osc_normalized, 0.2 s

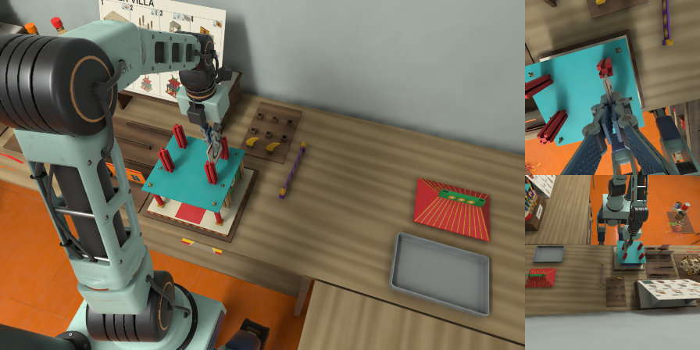R 451 57 1036, -1 0 -100, 0 -100 0, 2. Base. Camera -15 -245 1745, 50 19 -85, 31 -95 -3

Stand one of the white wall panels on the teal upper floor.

[-0.002, -0.002, -0.154, 0.000, 0.000, 0.000, 0.99, 0.000, 0.000, 0.000]
